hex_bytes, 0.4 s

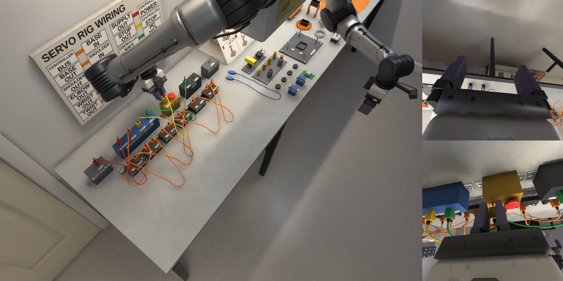R -211 885 747, 30 93 -23, 62 0 79, 15. L 594 816 659, 0 100 0, -61 0 -79, 94. Base. Camera 1760, 0 86 51, 100 0 0

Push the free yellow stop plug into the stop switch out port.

84B8058A4800800800FFF800800800800800800000800800800
